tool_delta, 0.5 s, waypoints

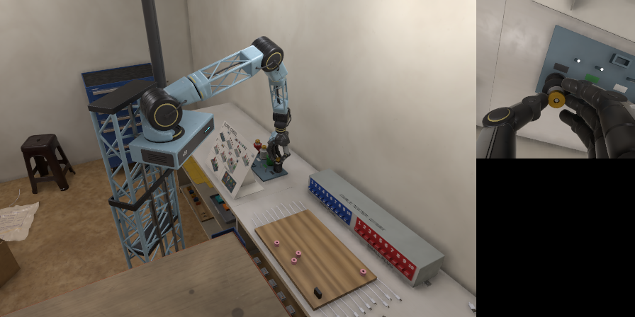R 213 1047 1667, -1 100 1, -67 -1 74, 24, tips 0 -23 175, 30 18 177, 0 24 179, -30 18 177. Base. Camera 1156, -1 53 85, 100 2 0

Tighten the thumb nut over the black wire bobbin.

R503499501500500629485t500508497i500498500m500490498r500500500 B500500500
